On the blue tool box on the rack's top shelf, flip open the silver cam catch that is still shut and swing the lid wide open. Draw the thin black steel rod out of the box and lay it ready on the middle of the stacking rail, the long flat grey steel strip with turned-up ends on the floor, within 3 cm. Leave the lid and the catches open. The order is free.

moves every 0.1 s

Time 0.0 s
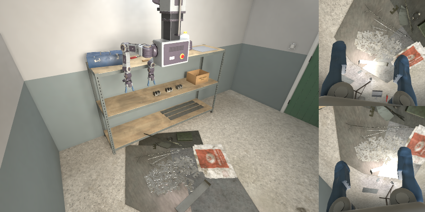C533 R474702677500600500584500554072e512603688 L417702633500600500584500554072e420586636

hold
R500497500 L500497500
R500490500e500490500 L500490500e500490500
R500481500e500481500 L500481500e500481500
R500474500e500474500 L500474500e500475500
R500474500e500474499 L500474500e500474500
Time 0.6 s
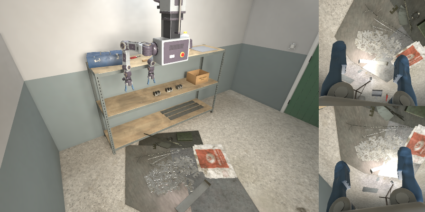C533 R474696677500600500584500554072e512597688 L417696633500600500584500554072e420580636

R500479500e500479499 L500479500e500479500
R500488500 L500488500
hold
hold
hold
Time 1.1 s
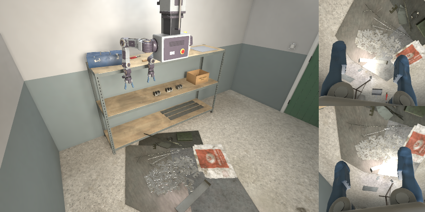C533 R474691677500600500584500554072e512592688 L417691633500600500584500554072e420575636

hold
R503491502501496500460 L503491504500504501460
R506482504502491499460e505486512 L508482508501509502500
R510470507504485499460e507480519 L513471515501515504500
R512463509505481499460e507474520 L517464518501519504500
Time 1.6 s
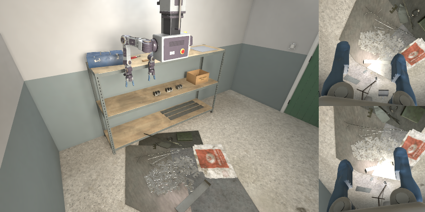C533 R477684678500600503578498563058e513588691 L420684636497600501590502544058e422570638

R513459509505479499460e508466519 L519460519501521505500
R514457510505478498460e506461515 L519458519501522505500
R514457510505478498460e508460512 L520458520501522505500
R515457510506478498465 L519458520501522505500
R515458510506478498500 L519458520501522505500
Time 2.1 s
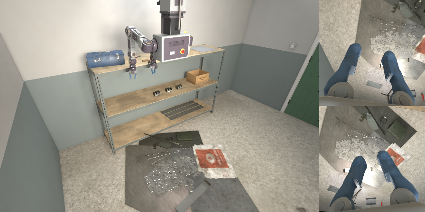C533 R482666683499599511554491584013e517572698 L428666645490599505599509513032e434552644

R514458509506478498500 L520459520501522505500
R514458510506478497500 L520459520501522506500
R513459511507478498500 L520459521501522506500
R513463513509479498500 L519459522502522507500
R511467514511480499500 L518460523502521508500
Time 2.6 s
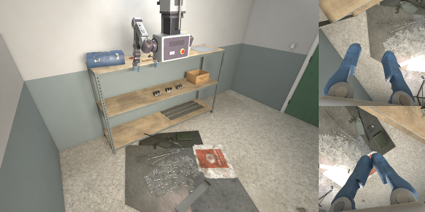C533 R488648687496598521524480595000e522555699 L437648654484598512597518482032e450535644

R510471516513482499500 L517461525503520509500e539470486
R509474517515483500500 L516463527504519510500e530473482
R507477518516484500500 L515464529506519511500e524477480
R506479518517485501500 L514465530507518512500e517480480
R505481518517486501500 L513466531508517513500e511484481
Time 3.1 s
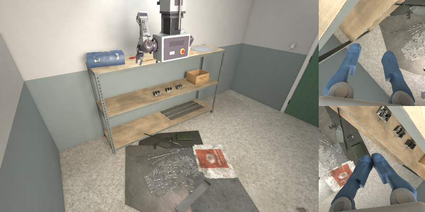C533 R491638695488591540501459591000e525544696 L443632665473593524584535458032e463524636

R506482518518486501500 L513466531508517513500e505487482
R505483518518486502500 L513466532508517513500e505489483
R505483518519487502500 L513466532508517513500e504491485
R504483518519487502500 L513466532509517513500e505492487
R504483518519487502500 L513466532509517513500e503494489
